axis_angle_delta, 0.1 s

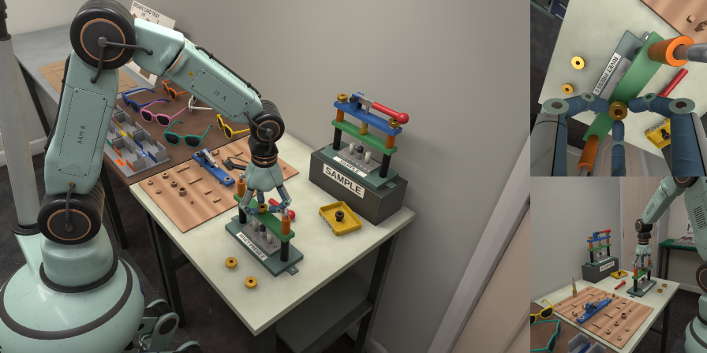R 347 -162 118, -2 1 -100, 100 3 -2, 30, tips 0 -23 133, 20 11 133, -20 11 132. Base. Camera -127 -754 813, 50 61 -61, 78 -63 0

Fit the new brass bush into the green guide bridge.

position: -0.1 0.0 0.6; rotation: -0.54 -0.84 0.05 0.8; gripper: 3.0; thumb: 0.0 0.0 0.0; index: 0.0 0.0 0.0; middle: 0.0 0.0 0.0
base: 0.0 0.0 0.0
